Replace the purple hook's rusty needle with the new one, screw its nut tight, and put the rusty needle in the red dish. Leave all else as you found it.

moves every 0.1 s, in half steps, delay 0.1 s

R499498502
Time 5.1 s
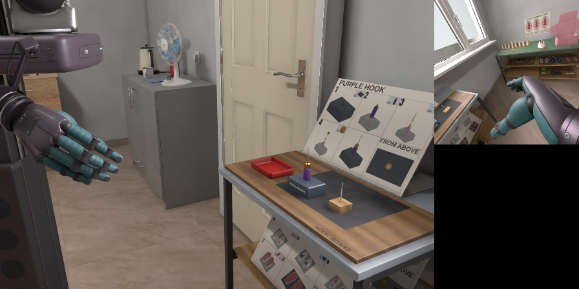C519 R454550387571561536548495413096t515488623i521606624m504606625r487607622l472604602e418437394

hold
Ri501500500r500489501l500498501
R499500502i502500500m501500500r500458494l502476507
Ri502500500m502500500r502437467l506446496
Rm502500500r503450448l507440468
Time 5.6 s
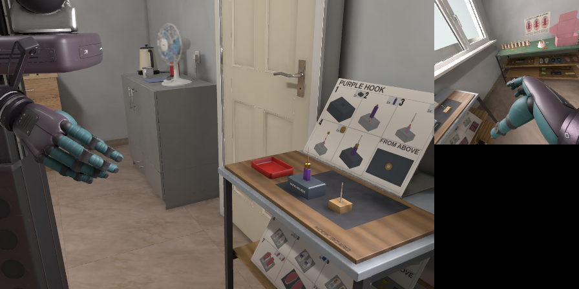C519 R454550386571561536548495413096t515488623i523605624m505606625r487576620l473588608e418437395

Rl505463455
Rl501489465
Rl500500486
Rr500501495l500501494
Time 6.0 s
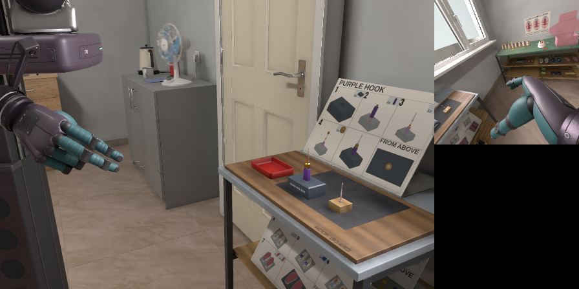C519 R454550386571561536548495413096t515488623i523606624m506606625r490539571l478538564e418437394

hold
R501498503503500499500r500500498
R505498502505502498500r500500499
R510498502510504498500
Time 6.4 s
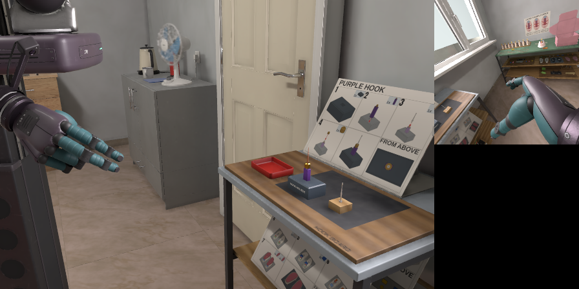C519 R454550387571561536548496412096t515488623i523606624m506606625r490540567l479539560e418437394

R516498503514508498500
R521498503519510497500
R527498503523510497500
R531498503528512495500
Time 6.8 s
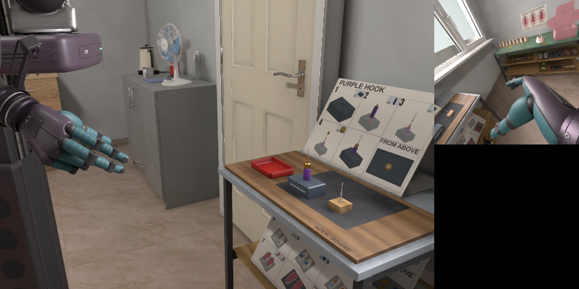C519 R457550387573557538544503410096t515488623i523606624m506606625r490540566l479539560e419436395

R536498503533514495500
R542496504537518495500
R547496503542520495500
R549494502544522494500e520496509
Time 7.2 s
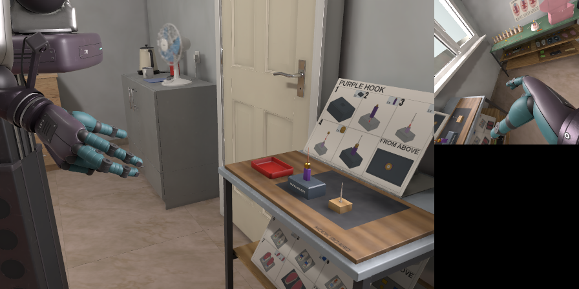C519 R464549387579545542535522409096t515488623i523606624m506606625r490540566l479539560e421436396

R553494504550524492500e522496510
R557496504553528493500
R561496506558530493500
R564496509560532494500
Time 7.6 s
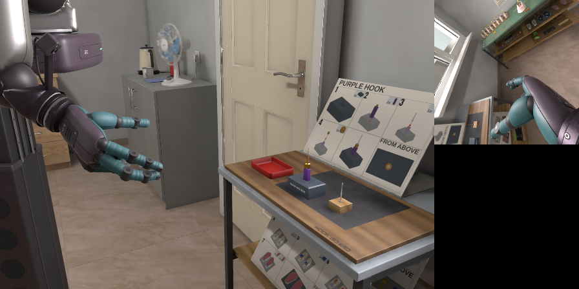C519 R473548387586531541525544414096t515488623i523606624m506606625r490540566l479539560e424435397

R566496510564534494500e523492512
R569496513568536495500e527492514
R570496514570538494500e528492515
R571496517572540495500e526492516
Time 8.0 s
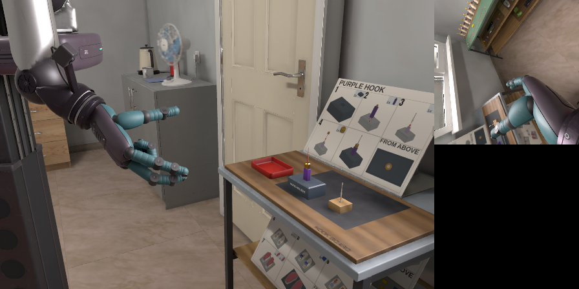C519 R484547388594514532512573433096t515488623i523606624m506606625r490540566l479539560e427434399

R570498520574542496500e524492515
R570498525576542497500e523490517
R568500529577544500500e523492517
R568502535579546500500e525490518
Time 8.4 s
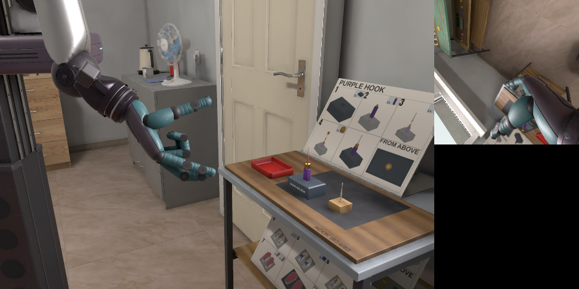C519 R497546391599502512502595468096t515488623i523606624m506606625r490540566l479539560e431433401

R565504540580548503500e524490520
R563504546582550504500e524492520
R559506553581550506500e524490520
R555504558582552508500e522490519
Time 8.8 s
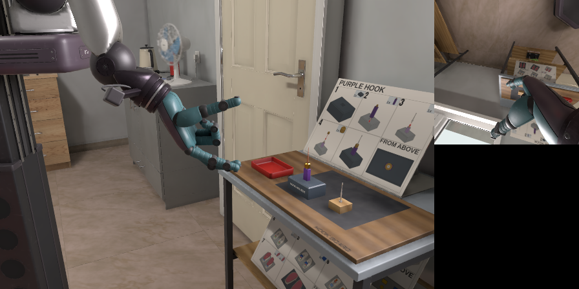C519 R509547397598506481498598520096t515488623i523606624m506606625r490540566l479539560e436431405

R552504565581552510500e521490521
R547504571580552512500e521492521
R541504580577552515500e521492521
R537502584576552517500e520492520
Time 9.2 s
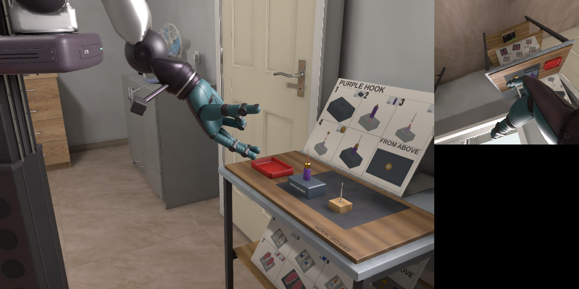C519 R516549406590523462503582557096t515488623i523606624m506606625r490540566l479539560e439430408

R532500589573552518500e520492520
R527496591572552519500e518494519
R523494596570550520500e516494518
R519492599566550523500e516494518
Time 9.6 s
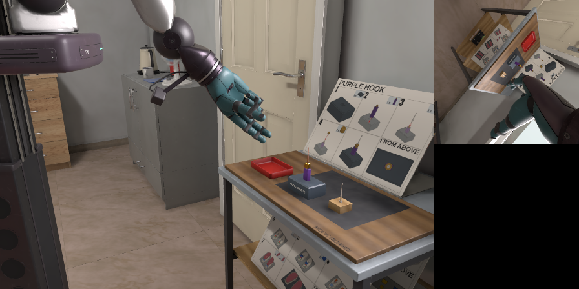C519 R522550420572550452518553583096t515488623i523606624m506606625r490540566l479539560e443429411

R514490601564548524500e515496515
R510486599559546524500e515494515
R507484597557546525500e513494515
R505482596552544526500e514496517
